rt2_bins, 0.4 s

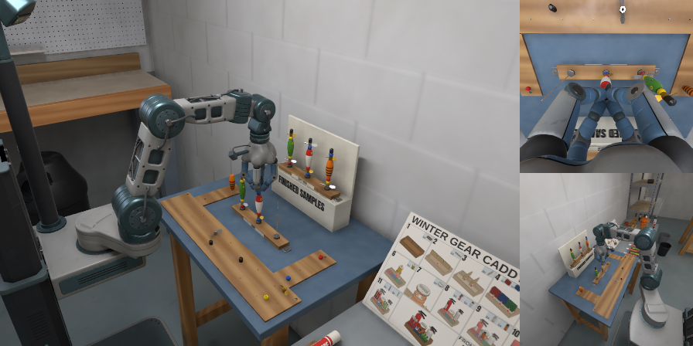R 522 -175 160, 0 0 -100, 70 72 0, 7, tips 0 -13 157, 13 0 157, 0 13 157, -13 0 157. Base. Camera -91 -1057 784, 50 72 -47, 82 -57 1

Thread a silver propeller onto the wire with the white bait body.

0 127 128 131 128 128 128 248 128 123 130 134 128 131 128 134 131 122 128 131 128 128 128
